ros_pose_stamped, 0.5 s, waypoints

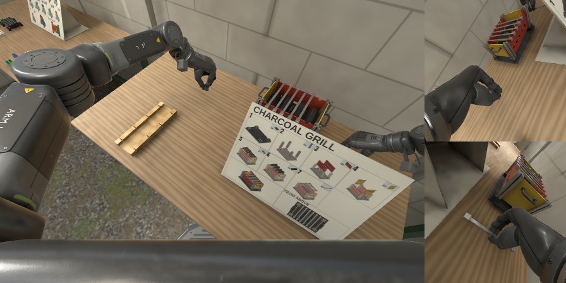R 386 -503 829, 0 0 -100, 61 80 0, 4, tips 16 35 125, 24 54 125, 6 54 126, -9 41 57, -21 40 53. L 607 22 968, 0 0 -100, -31 95 0, 0, tips 14 -40 124, 23 -48 125, 6 -50 125, -10 -41 61, -22 -40 55. Base. Head 0 58. Camera 62 -4 1456, 53 0 -85, 0 -100 0
right_pose: {position: {x: 0.3856, y: -0.5031, z: 0.8286}, orientation: {x: -0.320, y: -0.947, z: 0.000, w: 0.001}}
right_gripper: {position: 0.0039}
right_thumb: {thumb_x: 0.0156, thumb_y: 0.0352, thumb_z: 0.1246}
right_index: {index_x: 0.0239, index_y: 0.0544, index_z: 0.1253}
right_middle: {middle_x: 0.0063, middle_y: 0.0537, middle_z: 0.1261}
right_ring: {ring_x: -0.0094, ring_y: 0.0408, ring_z: 0.0572}
right_little: {little_x: -0.0212, little_y: 0.0402, little_z: 0.0526}
left_pose: {position: {x: 0.6070, y: 0.0221, z: 0.9675}, orientation: {x: -0.157, y: 0.988, z: -0.002, w: 0.001}}
left_gripper: {position: 0.0000}
left_thumb: {thumb_x: 0.0140, thumb_y: -0.0400, thumb_z: 0.1242}
left_index: {index_x: 0.0233, index_y: -0.0476, index_z: 0.1248}
left_middle: {middle_x: 0.0062, middle_y: -0.0498, middle_z: 0.1247}
left_ring: {ring_x: -0.0096, ring_y: -0.0409, ring_z: 0.0608}
left_little: {little_x: -0.0216, little_y: -0.0396, little_z: 0.0554}
base: {forward: 0.0000, left: 0.0000, turn_left: 0.000}
head: {pan: 0.001, tilt: 1.013}

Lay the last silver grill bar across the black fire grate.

right_pose: {position: {x: 0.4476, y: -0.4474, z: 0.9280}, orientation: {x: -0.312, y: -0.950, z: 0.000, w: 0.002}}
right_gripper: {position: 0.0002}
right_thumb: {thumb_x: 0.0163, thumb_y: 0.0449, thumb_z: 0.1217}
right_index: {index_x: 0.0230, index_y: 0.0509, index_z: 0.1240}
right_middle: {middle_x: 0.0060, middle_y: 0.0490, middle_z: 0.1238}
right_ring: {ring_x: -0.0100, ring_y: 0.0434, ring_z: 0.0557}
right_little: {little_x: -0.0212, little_y: 0.0412, little_z: 0.0517}
left_pose: {position: {x: 0.6070, y: 0.0225, z: 0.9675}, orientation: {x: -0.157, y: 0.988, z: -0.002, w: 0.001}}
left_thumb: {thumb_x: 0.0148, thumb_y: -0.0440, thumb_z: 0.1231}
left_index: {index_x: 0.0236, index_y: -0.0496, index_z: 0.1247}
left_middle: {middle_x: 0.0060, middle_y: -0.0478, middle_z: 0.1242}
left_ring: {ring_x: -0.0097, ring_y: -0.0410, ring_z: 0.0610}
left_little: {little_x: -0.0214, little_y: -0.0396, little_z: 0.0554}
base: {forward: 0.0000, left: 0.0002, turn_left: 0.000}
